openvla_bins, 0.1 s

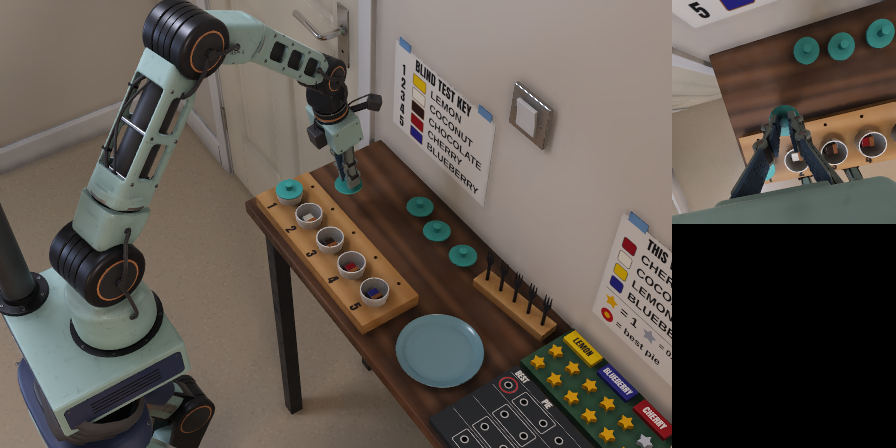R 24 -96 1764, 18 58 79, 55 61 -57, 14. Base. Camera 2164, -2 -67 -74

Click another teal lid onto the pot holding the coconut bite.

115 135 122 128 128 128 20 128 128 128
